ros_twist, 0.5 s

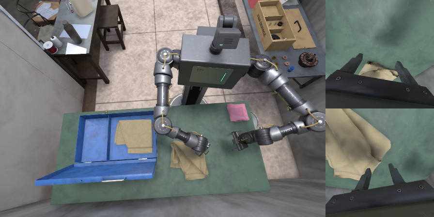R 512 51 121, 7 25 -96, -78 62 11, 50. L 437 234 161, 4 -24 -97, 93 38 -6, 93. Base. Camera 649 -187 1333, -33 -6 -94, -11 99 -3

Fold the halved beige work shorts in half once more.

right_twist: {linear: {x: 0.016, y: 0.020, z: -0.109}, angular: {x: -0.07, y: -0.18, z: -0.01}}
right_gripper: {position: 0.050}
left_twist: {linear: {x: 0.000, y: 0.000, z: 0.000}, angular: {x: 0.00, y: 0.00, z: 0.00}}
left_gripper: {position: 0.093}
cmd_vel: {linear: {x: 0.000, y: 0.000}, angular: {z: 0.000}}
